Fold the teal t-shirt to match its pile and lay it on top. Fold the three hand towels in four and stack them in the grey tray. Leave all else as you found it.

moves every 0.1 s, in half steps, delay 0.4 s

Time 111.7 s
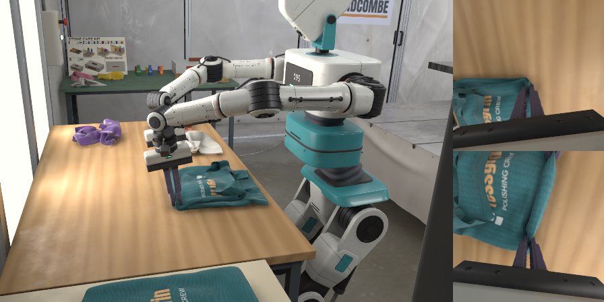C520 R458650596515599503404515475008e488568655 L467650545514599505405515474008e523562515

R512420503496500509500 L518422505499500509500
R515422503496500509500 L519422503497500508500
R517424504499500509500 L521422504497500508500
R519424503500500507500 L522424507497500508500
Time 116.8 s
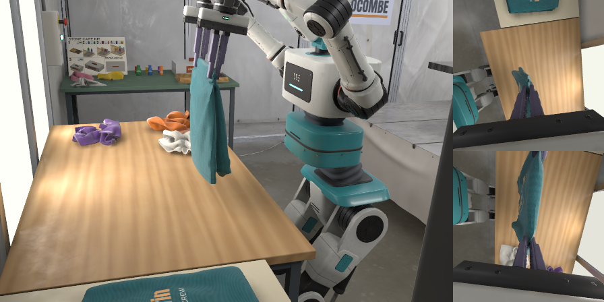C520 R479557600487599498403487479007e508516670 L492557551483599496404483480008e556511505

R534502477502526489500 L480504472501526510500
R534504474500526488500 L481502474501526510500
R534504474500526488500 L482502476500526507500
R532504473498526489500 L482504476500526507500
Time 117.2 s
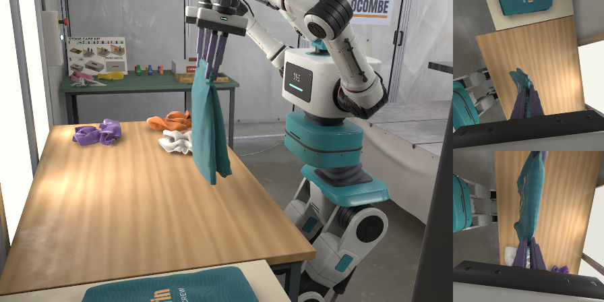C520 R483557598491600499401491490007e508515666 L489558548480598497403480491008e556514501

R530504472498528489500 L480504475502526508500
R531504470498528489500 L484502477502526508500
R530504469498526489500 L483502479502526508500
R530504469496526488500 L483504482500526507500
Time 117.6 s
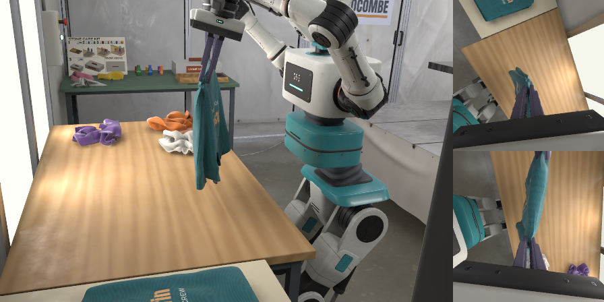C520 R491558592500600501400500510007e508514661 L485558542474597502404474510008e558518495

R526504467495526490500 L485506483501526506500
R524504468495526490500e507494486 L487504484503528507500
R523504465495526490500 L487504484503528507500
R521504464494528491500 L488504485503526507500
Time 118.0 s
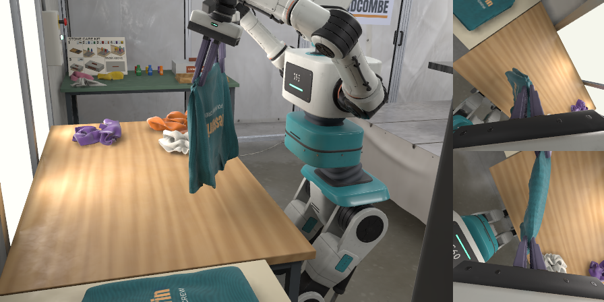C520 R498559586508600499405508530007e509513656 L481559537470595509410468528008e558522490

R521506464494528491500 L487506487504526505500
R522506462494526491500 L489506488504526505500
R521506461494526491500 L489506488502526504500
R520506458494526491500 L489506488502526504500
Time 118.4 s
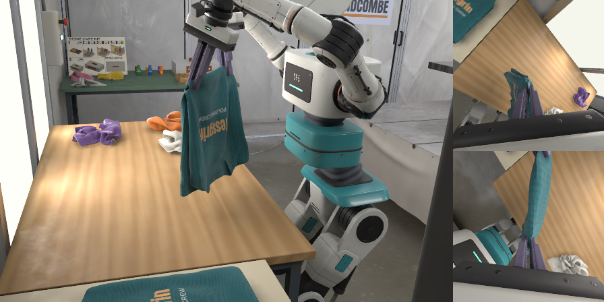C520 R503560578515599493414517548007e510513654 L478560534468593517419464546008e559527486

R520508458493528493500 L489506488504526505500
R520508458491528492500 L490508489504528505500
R520506455491526492500 L492506490505528503500
R520506455490526493500 L489508491503526502500
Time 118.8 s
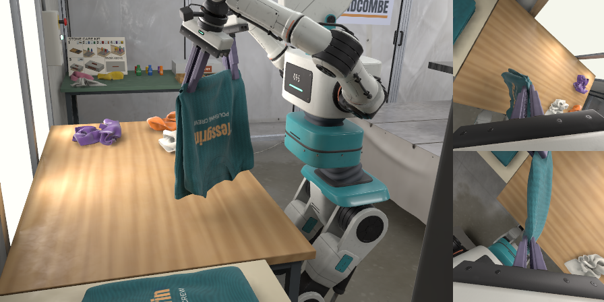C520 R508562570519597485426524563007e510513651 L475562531470592526430460560008e557532484

R519508453492528495500 L489508491503526502500
R519508453492528495500 L493508493503526502500
R519508453489526495500 L493508493502526504500
R517508452489526495500e515488491 L493508493503528502500
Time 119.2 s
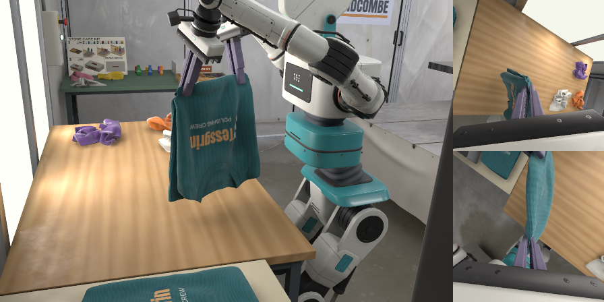C520 R512563560521595475442532575007e511512650 L473563529473590535445456571007e555535484

R516508450491528496500e517486485 L492508495503528502500
R517510449491526496500e516488482 L493510496503526502500
R513508458491520496500 L495508497503520502500
R509504472494516498500 L497504498502514501500
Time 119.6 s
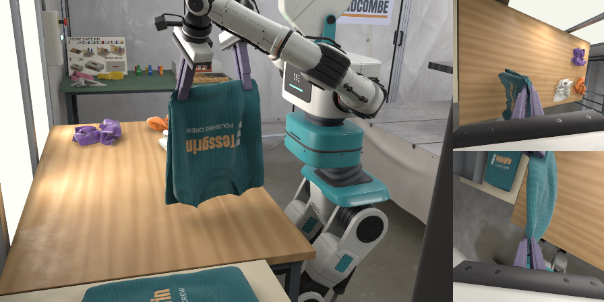C520 R516565551518592466457539582007e512511648 L471565527479589541459454578007e552537485

R504500486 L500502500500508500500
hold
R500500500498500499500
R500500500
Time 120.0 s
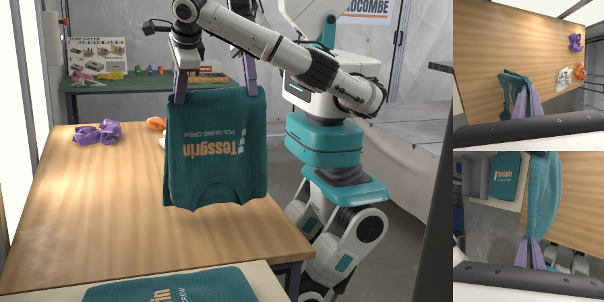C520 R519567540514589457474545585007e516509644 L470567526486587547475451583007e547539488

hold
hold
hold
hold
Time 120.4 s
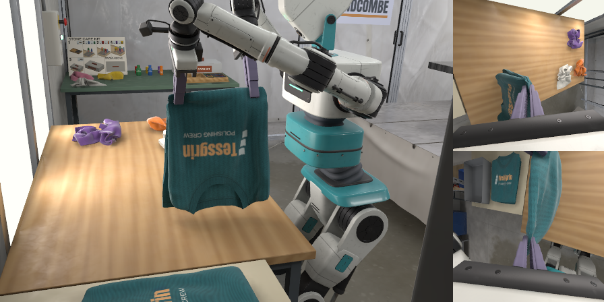C520 R520568538513589455477546586007e516508644 L470567526488587548477451584007e546540488

hold
hold
hold
hold
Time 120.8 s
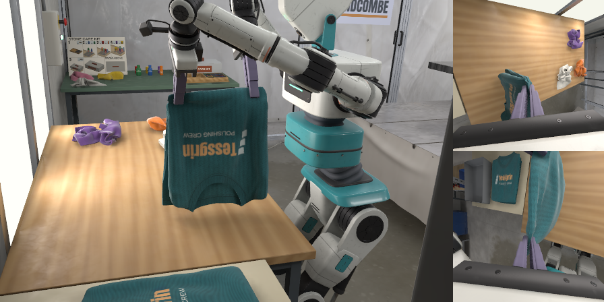C520 R520568538513589455477546586007e516508644 L470567526488587547477451584007e546540488

hold
hold
hold
hold
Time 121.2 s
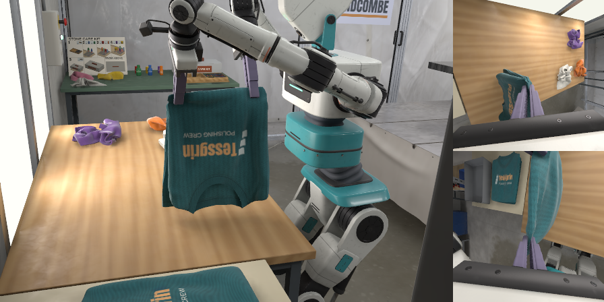C520 R520568538513589455477546586007e516508644 L470567526488587547477451584007e546540488

hold
hold
hold
hold
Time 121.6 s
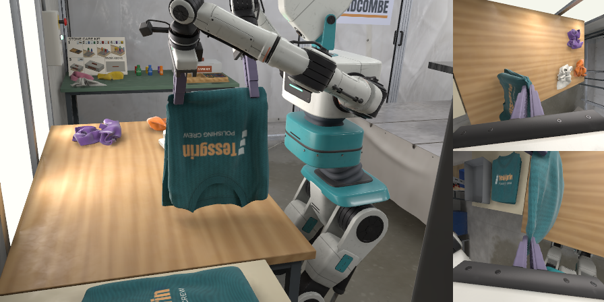C520 R520568538513589455477546586007e516508644 L470567526488587547477451584007e546540488

hold
hold
hold
hold
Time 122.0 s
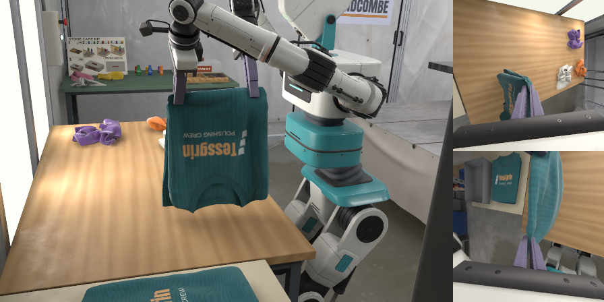C520 R520568538513589455477546586007e516508644 L470567526488587547477451584007e546540488

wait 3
R498512506500502500500 L497512505502502501500
R497526512503502499500 L495526511503502502500
R494538520504500501500 L494540520504500501500
R494548527504500501500 L494548527504500501500e507520486
R491552535504500501500 L494552532506500502500
R490550537506502502500 L491550535505500503500
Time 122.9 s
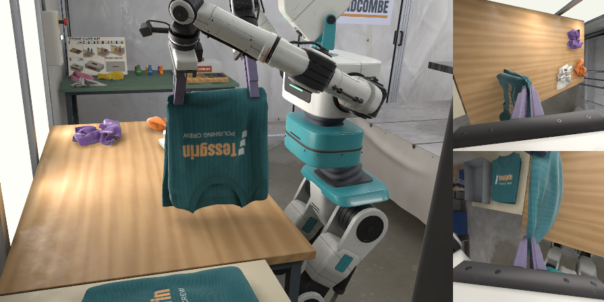C520 R520569539512589455477546586007e516508644 L470568526488587548478451584007e546540488

R489548538506502502500 L489548538505500503500
R490546541506500502500 L490546541506500502500
R490544544506500502500 L489544543
R489542546509500501500 L489542543504500501500
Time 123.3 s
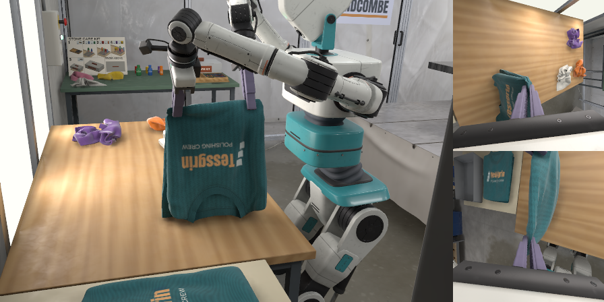C520 R518580546512590459477543587007e513509648 L468580533487585551478447582007e547546485

R489540546509500501500 L488542544505500503500
R488542547508500503500 L488542544505502503500
R488540547506500502500 L488540547
R487538549506502502500 L488538547504500501500
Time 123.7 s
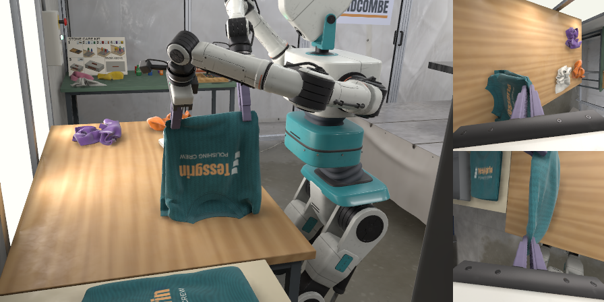C520 R516589553510592462476539589007e512510652 L466589541486583554478444580007e546550485

R487538549507502500500 L487538546
R488538547509500501500 L487540546503500502500
R488540547508500503500 L488538547503500502500
R488538547506500502500 L488538547
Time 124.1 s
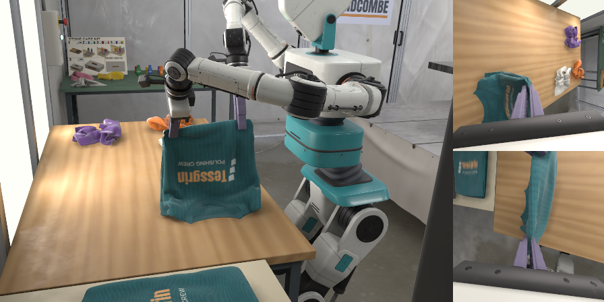C520 R513599565509594468476534591007e510512659 L463599552486581557479442579007e541556487

R488538547506500502500 L488540547502500501500
R487540549506500502500e502502516 L487542546
R488540547506500502500e503502514 L488540544e482510524
R488538547506502502500e497506515 L488538544
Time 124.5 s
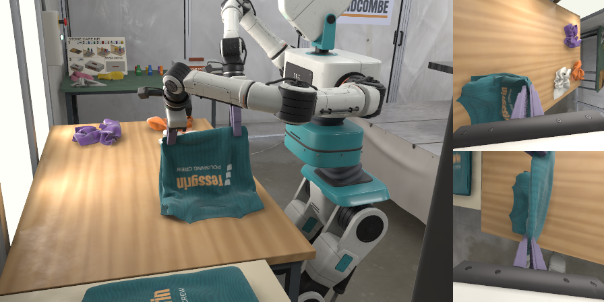C520 R510608575508596472475529593007e509513664 L460608562485580559479440577007e537560491

R488540547506502502500 L488538544499500502500
R488540547506500502500 L489542546497500501500
R489540546506500502500 L489542546497500501500
R488540547506500502500e485526526 L487540546497500501500
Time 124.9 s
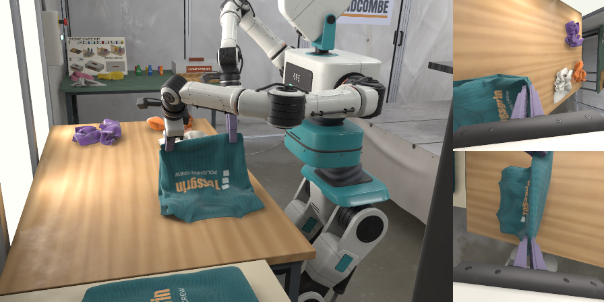C520 R508615585507597476475525593007e509514667 L458616572485579559479439577007e534563496

R488538547506500502500e477544540 L488538544496500499500
R488538547506500502500e476550544 L488540547496500499500
R487538546506500502500e479550543 L488540547496500499500
R488538547e484552547 L488538544496500499500
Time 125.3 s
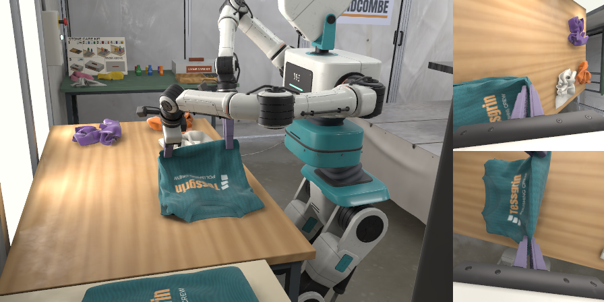C520 R505624595506598480475521594007e508516670 L455625582485580558479441578007e529565503

R488538547504502501500e487554546 L487538546494500501500
R488538547506502502500e490558548 L488538547494500501500
R487538549506500502500e495560547 L488536547494500498500
R487536549506500502500e500560548 L488538547494500498500
